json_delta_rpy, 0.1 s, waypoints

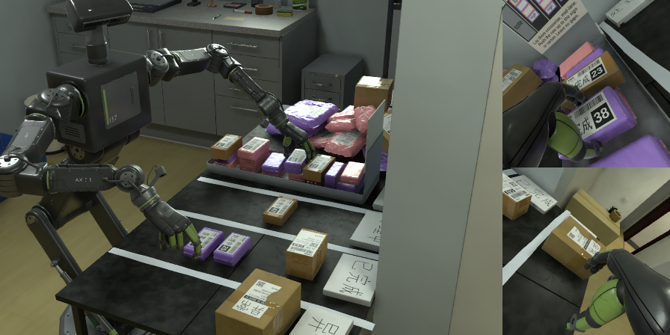R 559 -326 186, 8 1 -100, 99 9 8, 84, tips 15 -3 125, 23 96 125, 6 96 125, -10 40 66, -21 39 59. L 471 493 75, 7 2 -100, -98 -18 -8, 61, tips 15 -10 124, 24 -86 126, 6 -86 125, -10 -40 62, -21 -40 56. Base. Camera 1407 -1339 1073, -47 76 -45, 85 52 -2

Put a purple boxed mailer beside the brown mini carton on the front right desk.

{"right": {"position": {"x": -0.6, "y": -0.5, "z": 0.2}, "rotation": {"roll": -0.1, "pitch": 0.6, "yaw": 0.4}, "thumb": {"thumb_x": 0.2, "thumb_y": 0.0, "thumb_z": 0.0}, "index": {"index_x": -0.2, "index_y": 0.7, "index_z": 0.7}, "middle": {"middle_x": 0.0, "middle_y": -0.2, "middle_z": 0.0}, "ring": {"ring_x": -0.1, "ring_y": 1.0, "ring_z": -0.5}, "little": {"little_x": 0.6, "little_y": 0.1, "little_z": 0.3}}, "left": {"position": {"x": 0.0, "y": 0.0, "z": 10.0}, "rotation": {"roll": -0.3, "pitch": 0.0, "yaw": 0.0}, "grip": 0.49, "thumb": {"thumb_x": 2.0, "thumb_y": -33.8, "thumb_z": -7.1}, "index": {"index_x": -1.2, "index_y": 17.7, "index_z": -2.0}, "middle": {"middle_x": -0.1, "middle_y": 18.8, "middle_z": -4.0}, "ring": {"ring_x": 0.0, "ring_y": 0.0, "ring_z": -3.0}, "little": {"little_x": 0.9, "little_y": -0.8, "little_z": -1.1}}}
